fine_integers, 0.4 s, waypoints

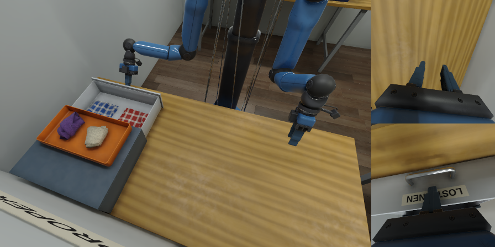R 317 -564 103, 61 2 -79, -3 100 0, 0. L 455 314 231, 39 4 -92, 92 -5 39, 40. Base. Camera 909 60 885, -49 -22 -84, -35 94 -4
31689,-56392,10317,-350,24820,117,0,45525,31384,23090,20617,19844,4594,4024,0,0,0

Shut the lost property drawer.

36037,-56277,10376,-361,24793,124,0,45561,31386,23076,20619,19845,4590,4024,12,-3,0
